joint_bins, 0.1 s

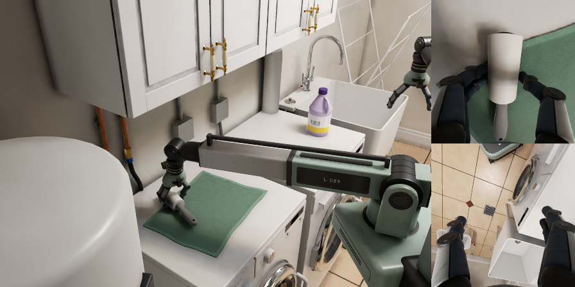R joints 2 112 143 0 -112 -70, 573 -183 286, 0 0 -100, 37 93 0, 126, tips 0 -75 146, 12 74 147, -12 74 147. L joints 60 86 265 5 -78 55, 433 781 36, 16 8 -98, 43 -90 -1, 49, tips 0 34 146, 12 -33 147, -12 -33 147. Torso joints 663. Camera -710 767 931, 86 -11 -50, -13 -99 -1

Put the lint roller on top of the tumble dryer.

128 128 128 128 128 128 255 128 128 128 128 128 128 128 128 128 128 128 128 128 128 128 67 128 123 127 128 132 128 128 132 128 128
